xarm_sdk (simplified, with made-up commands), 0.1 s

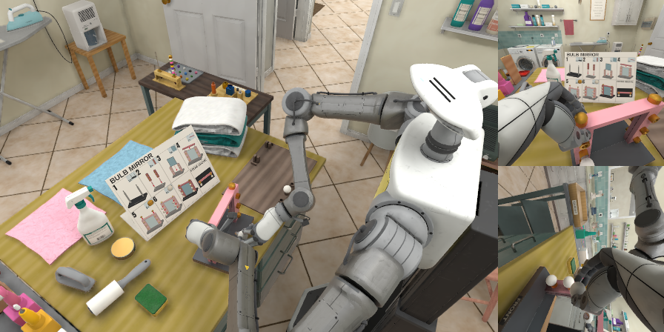R 462 172 171, 74 8 -67, -4 100 7, 23, tips 15 31 134, 26 69 135, 8 71 135, -11 46 60. L 565 231 210, 9 -54 -84, -99 -15 -1, 24, tips 15 -29 133, 25 -68 135, 6 -69 135, -11 -47 60. Base. Camera 157 669 1120, 35 -60 -72, -87 -50 -1
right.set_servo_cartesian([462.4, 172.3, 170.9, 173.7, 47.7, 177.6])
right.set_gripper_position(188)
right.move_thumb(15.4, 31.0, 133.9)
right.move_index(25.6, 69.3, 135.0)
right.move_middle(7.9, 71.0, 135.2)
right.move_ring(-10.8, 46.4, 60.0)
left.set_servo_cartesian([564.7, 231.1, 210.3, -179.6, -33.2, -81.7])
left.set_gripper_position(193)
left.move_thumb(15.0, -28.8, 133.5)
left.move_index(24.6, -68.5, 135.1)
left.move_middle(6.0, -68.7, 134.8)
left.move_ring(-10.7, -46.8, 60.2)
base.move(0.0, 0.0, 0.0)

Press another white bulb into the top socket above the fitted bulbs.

right.set_servo_cartesian([472.4, 211.7, 176.4, 178.1, 53.4, 184.7])
right.set_gripper_position(67)
right.move_thumb(19.4, 71.5, 115.4)
right.move_index(22.2, 48.9, 127.0)
right.move_middle(6.0, 49.6, 125.2)
right.move_ring(-10.7, 45.6, 60.6)
left.set_servo_cartesian([564.8, 231.7, 209.0, -179.7, -33.2, -81.6])
left.set_gripper_position(71)
left.move_thumb(20.5, -71.3, 115.0)
left.move_index(22.9, -46.5, 127.2)
left.move_middle(5.8, -47.3, 124.3)
left.move_ring(-10.6, -46.2, 60.5)
base.move(0.1, 0.0, 0.0)
